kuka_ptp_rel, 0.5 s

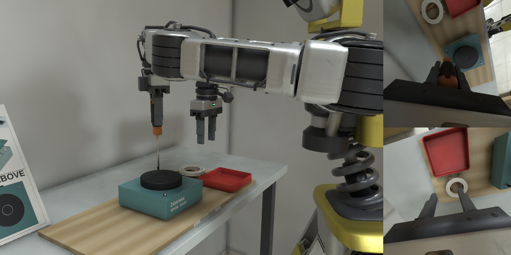R joints 105 80 -107 134 -90 87 -100, 308 -295 134, 0 0 -100, 45 89 0, 51. L joints 96 -17 -82 56 91 -98 98, 427 -151 214, 0 0 -100, -42 91 0, 33. Torso joints 413. Base. Camera 220 721 368, 13 -97 -19, -99 -13 0

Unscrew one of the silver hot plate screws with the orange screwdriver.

R: PTP_REL {A1 0.08, A2 0.07, A3 0.06, A4 0.18, A5 0.03, A6 0.09, A7 0.12}
L: PTP_REL {A1 1.01, A2 0.05, A3 0.37, A4 -0.16, A5 0.86, A6 -0.73, A7 24.75}
L: GRIP(23.0)
